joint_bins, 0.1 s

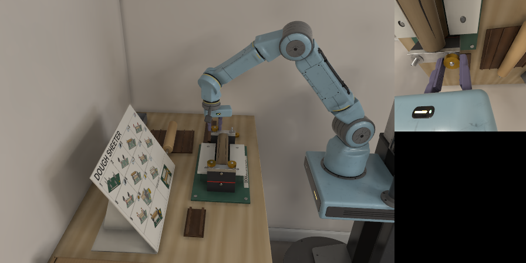R joints -12 33 -24 98 0 60 46, 576 -44 125, 0 0 -100, 99 16 0, 29. Torso joints 518. Base. Camera 521 1126 783, 8 -86 -50, -100 -9 -1

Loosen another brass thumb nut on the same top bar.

134 126 139 129 120 125 94 67 128 128 128 128
